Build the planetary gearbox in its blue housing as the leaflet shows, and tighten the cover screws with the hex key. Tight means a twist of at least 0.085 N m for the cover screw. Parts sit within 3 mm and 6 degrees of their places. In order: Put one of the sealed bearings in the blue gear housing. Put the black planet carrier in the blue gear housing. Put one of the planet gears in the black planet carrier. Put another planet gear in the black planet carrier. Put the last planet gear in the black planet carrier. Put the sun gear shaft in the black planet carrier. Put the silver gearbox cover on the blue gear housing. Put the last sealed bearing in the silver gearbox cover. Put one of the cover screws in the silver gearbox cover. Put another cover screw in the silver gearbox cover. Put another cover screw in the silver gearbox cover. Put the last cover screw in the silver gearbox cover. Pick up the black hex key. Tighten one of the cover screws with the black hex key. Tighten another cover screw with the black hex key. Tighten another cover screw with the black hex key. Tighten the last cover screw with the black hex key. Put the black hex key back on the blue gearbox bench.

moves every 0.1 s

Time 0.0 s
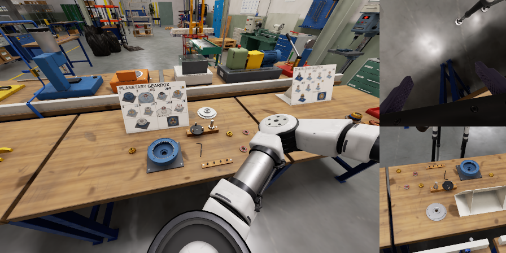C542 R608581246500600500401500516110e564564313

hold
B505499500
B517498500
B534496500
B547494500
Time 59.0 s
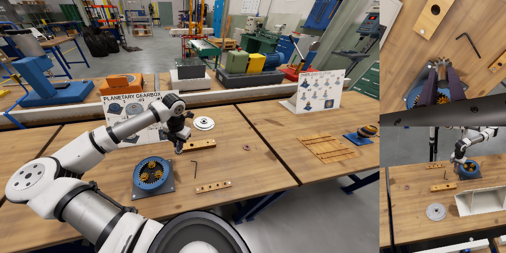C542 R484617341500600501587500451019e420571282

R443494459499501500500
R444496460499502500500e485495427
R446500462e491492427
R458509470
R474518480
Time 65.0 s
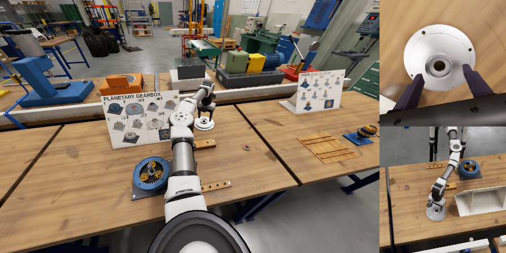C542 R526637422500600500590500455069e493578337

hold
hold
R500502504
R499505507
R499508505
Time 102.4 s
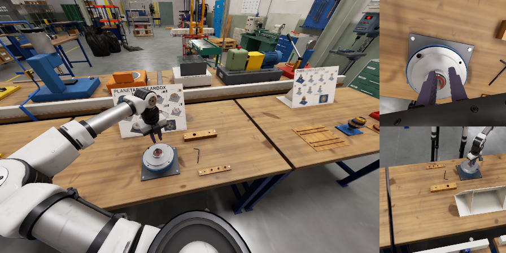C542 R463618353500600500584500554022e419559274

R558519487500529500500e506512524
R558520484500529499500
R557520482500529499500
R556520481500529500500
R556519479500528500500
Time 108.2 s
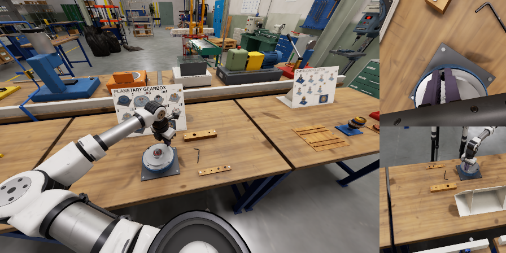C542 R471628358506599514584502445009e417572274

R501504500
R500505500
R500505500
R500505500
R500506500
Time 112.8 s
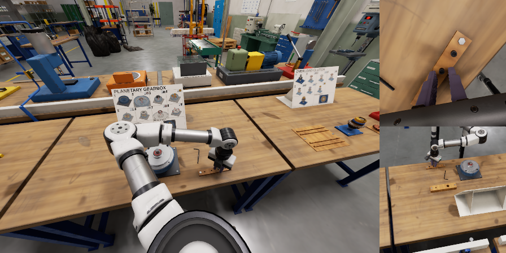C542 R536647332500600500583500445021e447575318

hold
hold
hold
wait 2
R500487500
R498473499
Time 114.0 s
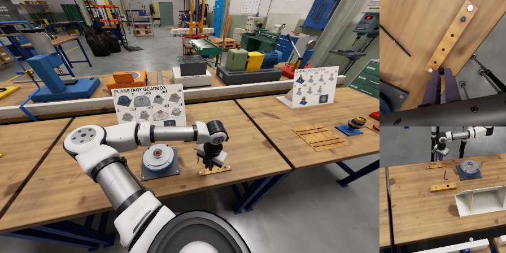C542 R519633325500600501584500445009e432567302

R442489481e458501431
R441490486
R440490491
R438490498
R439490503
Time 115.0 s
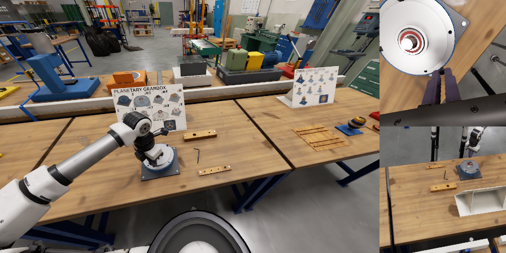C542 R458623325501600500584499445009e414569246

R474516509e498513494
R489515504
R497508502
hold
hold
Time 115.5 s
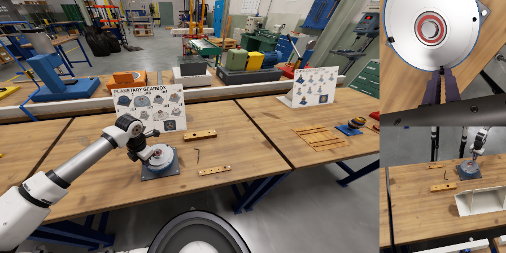C542 R451628327500600500584500445009e413572245

R500500500
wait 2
R500501500
R500502500
R500503500
R500505500
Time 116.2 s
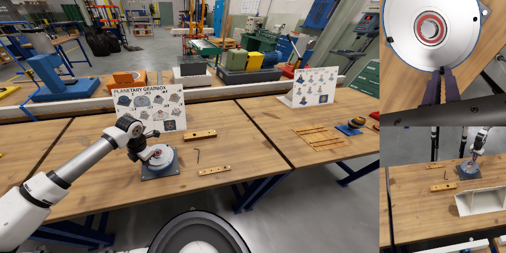C542 R451629327500600500584500445009e413573245

R500506500
R500506500
R500505500
R500505499
hold
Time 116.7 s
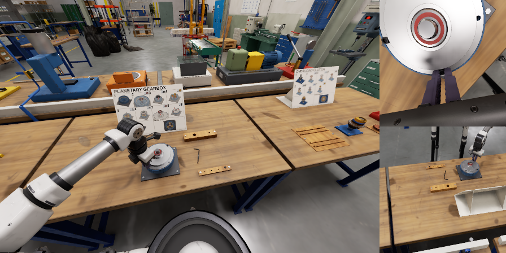C542 R450632327500600500584500445009e413574245

hold
R500499500
hold
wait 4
R501498500500500500510
R501498500500500500508
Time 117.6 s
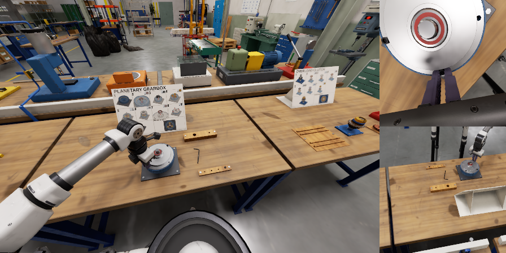C542 R451632327500600500584500445009e413574245

hold
hold
R500500500
hold
hold
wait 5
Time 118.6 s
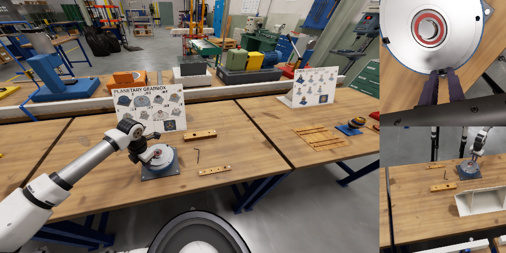C542 R451631327500600500584500445017e413574245

R500493500
R502484500500501500504
R513475501500506500500
R528474502500512500500
R545485503500516500500
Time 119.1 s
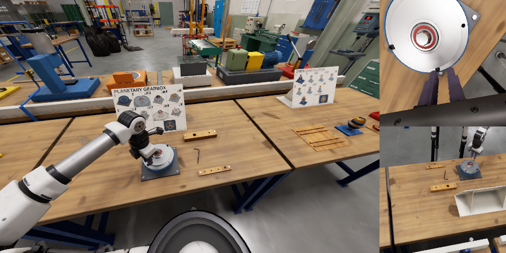C542 R456623328500600500579500438021e414569248

R557500504500518500500
R563510505500519499500
R564514505500520499500
R564515505500519500500
R563515504500519500500
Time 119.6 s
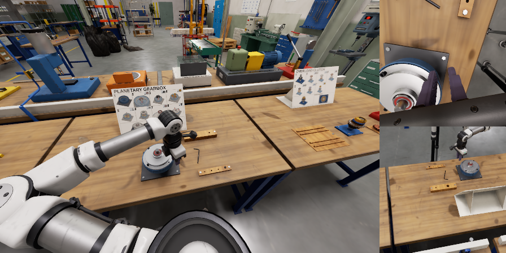C542 R488627330500600500554500416021e417569274

R563515504500519499500e524509562
R563515504500519499500e530511562
R563515504500519499500
R563515505500519500500
R563515505500519500500
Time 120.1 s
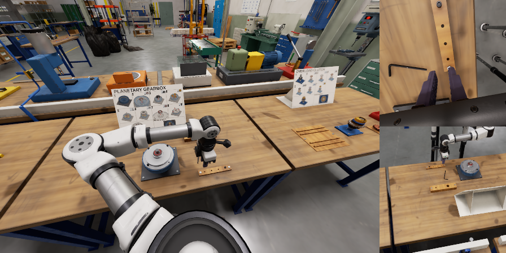C542 R520635333500600499522499402021e435573306

R562515505501519499500
R557514503501518499500
R548512503500515499500
R528507502500509499500
R510502501
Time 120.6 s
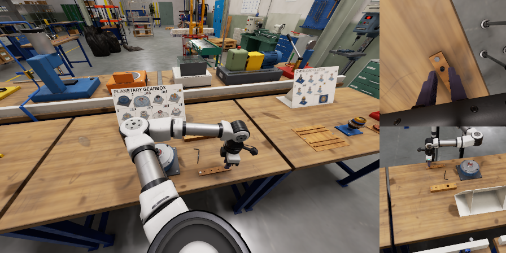C542 R546641335500600500494500400021e457576325

hold
hold
R500507501
R501513500
R501516500
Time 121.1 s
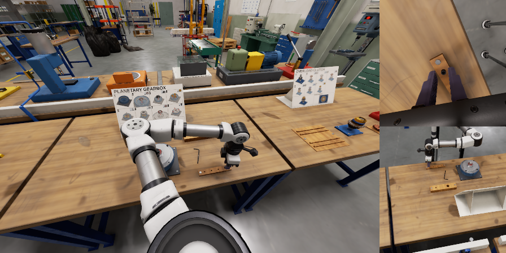C542 R547644335501600500494500400021e457577325

R500513500500500500479
R500509500e501508500
R500504500
hold
hold
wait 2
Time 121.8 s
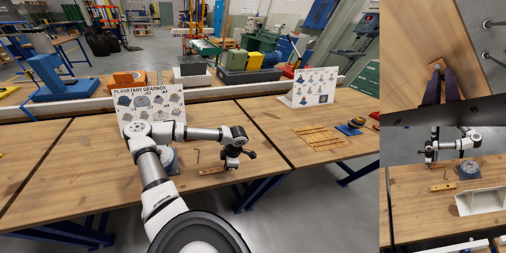C542 R547648335501600500494500400009e457580325

R500487500
R497474500
R482467500500504501500
R464469499500509500500
R447474499500512500500
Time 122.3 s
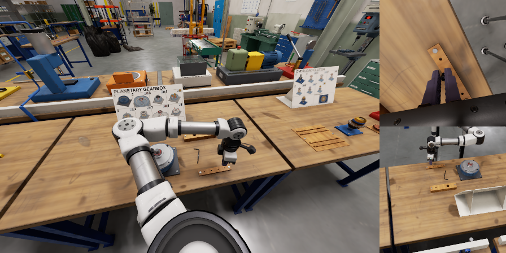C542 R539636335500600500488500401009e450573320

R438480499500513500500e447495453
R434484499500513500500
R432486498500514501500
R432486498500514501500
R432486498500514501500
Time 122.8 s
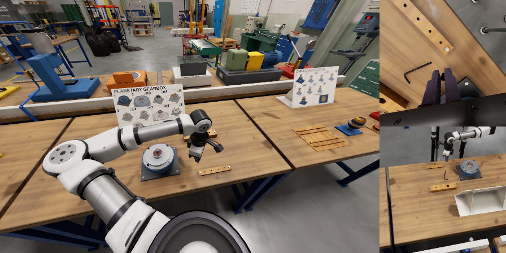C542 R506627333500600500464500407009e425571292

R432488499500513501500
R435493499500513501500
R450504499500511500500e486513458
R467515499500507500500
R484515500500504501500
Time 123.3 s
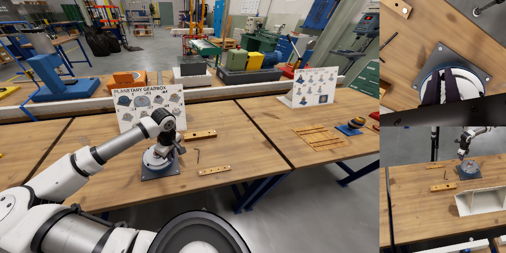C542 R478626332501600500446501416009e415576267

R495508501
hold
hold
hold
R500500500499500499500
R500501499498500498500
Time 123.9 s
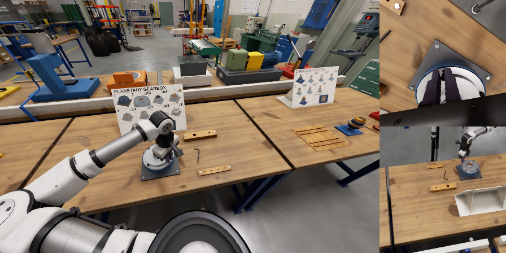C542 R476628333500600500445500416009e415577266

R500503499498500497500
R500505500
R500505500
R500505500
R500506500
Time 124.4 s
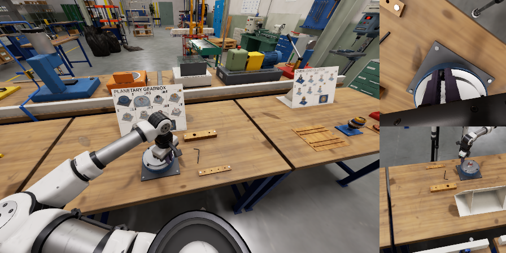C542 R476630332503600498445500416009e415579266

R500506500
R501504500
R501502500
R500499500
hold
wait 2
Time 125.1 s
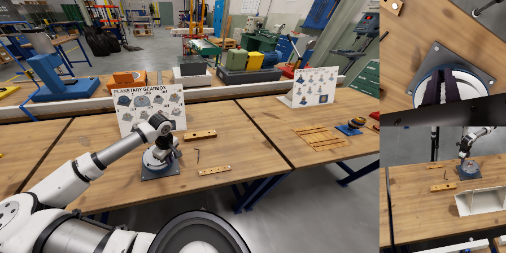C542 R476632332503600498445500416009e415579266

hold
hold
R500498499500500500510
R500497499500499500508
hold
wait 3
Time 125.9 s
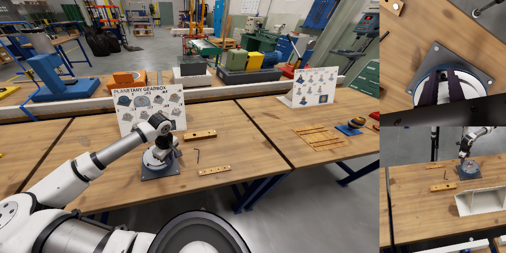C542 R476631332503600498446500416017e415579266

hold
hold
R500492500
R502485501500498501500
R508485505501486504500
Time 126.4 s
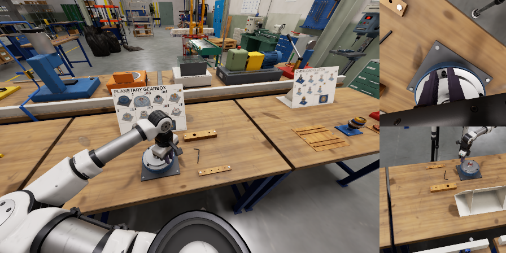C542 R477627333502600498448500414017e415577266

R515490509503474507505
R520499513503467509500
R522507514502465509500
R523512514501465509500
R523513513500465510500
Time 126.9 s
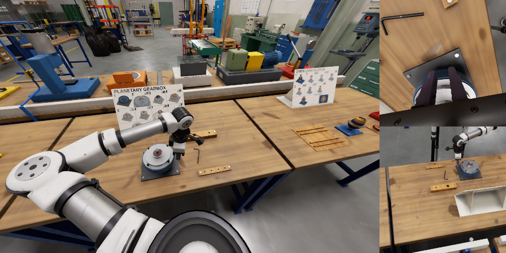C542 R487629339486599498505499400022e422568284

R522513513499465510500
R522513513498465509500
R522513513496465509500e529506542
R523514513495466509500e533498540
R523514513494466508500e533491535
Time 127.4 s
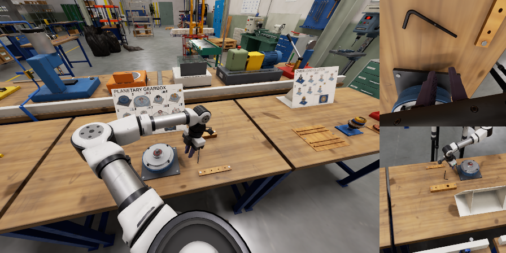C542 R499636346476595480563500422022e437567307

R522513514494465507500e531496530
R522513513493465506500
R522514513492466505500
R522514513491466504500
R520513512491468503500
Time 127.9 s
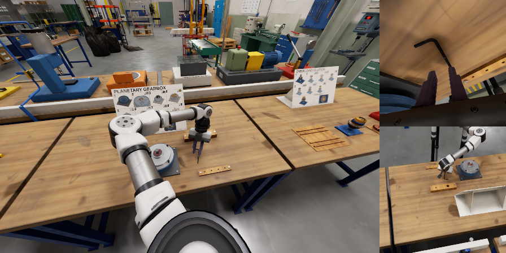C542 R510643353488588454597500474022e451570321

R513508508494479502500
hold
hold
hold
R500503502501499500500
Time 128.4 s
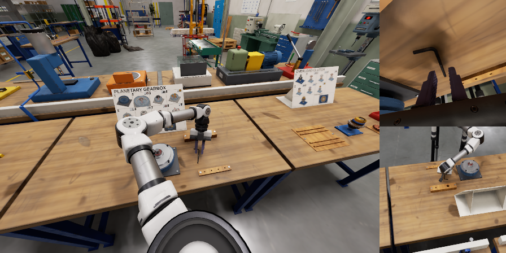C542 R513644355493586450599500487022e454574323

R500507504
R500511503
R500511502500500500478
R500508500
R500504500
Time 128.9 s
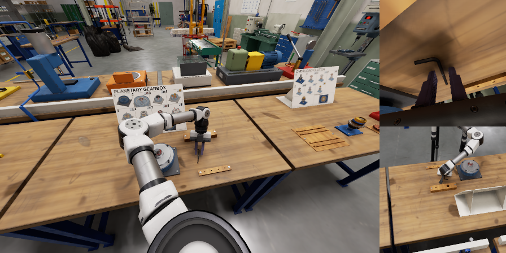C542 R513649356494587450599500488021e454576323

hold
hold
hold
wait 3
R503487505512497499500
R506475511523494499500
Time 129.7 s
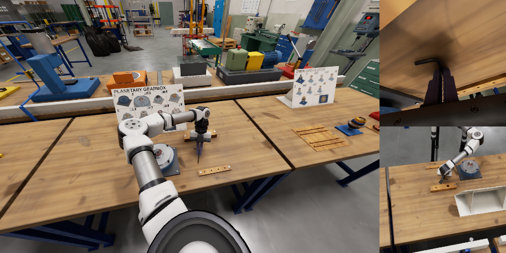C543 R513647356494589455599501489005e453574322

R508470518531493498500
R510475524532493498500
R512480528533492498500e489478486
R514482529533492498500e491481488
R514482529533492498500e496482491
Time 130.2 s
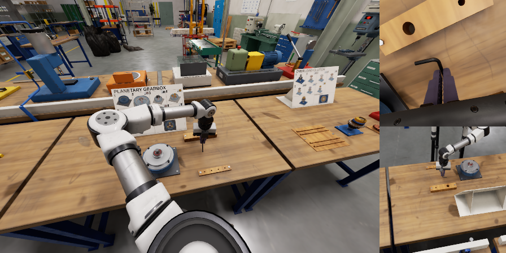C542 R519635369499599510600501503005e445560314

R513481529533492499500e500484495
R513482529533492499500
R513482529533493499500
R513483529533493499500
R513486528533492498500
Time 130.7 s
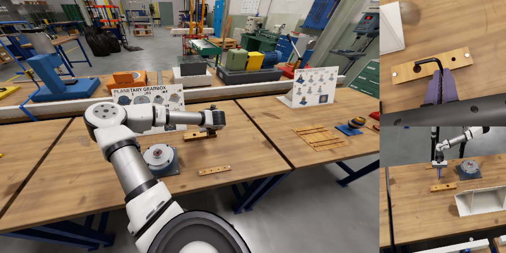C542 R525625384495577563599494515005e447555315

R512497525531492498500
R510507521527493499500
R506509512516496500500
R502505504506499500500
hold
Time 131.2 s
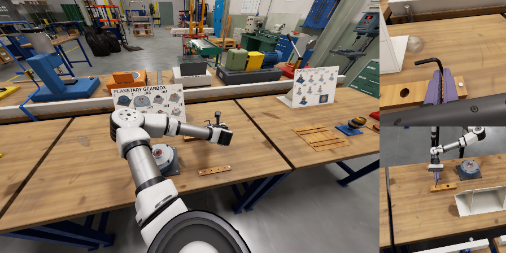C543 R529626392490550586597485519005e453565321

R499501499
hold
hold
R499505500501500500500
R498511500
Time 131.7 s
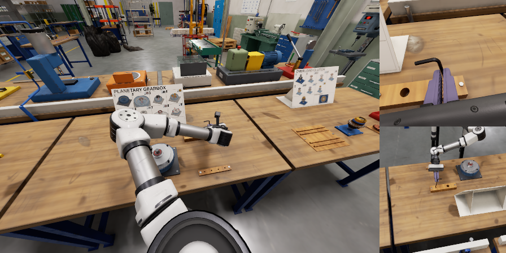C542 R529627392490549586597485519005e453565322

R499515501
R500515501e503507503
R501515500
R502514500
R501512500
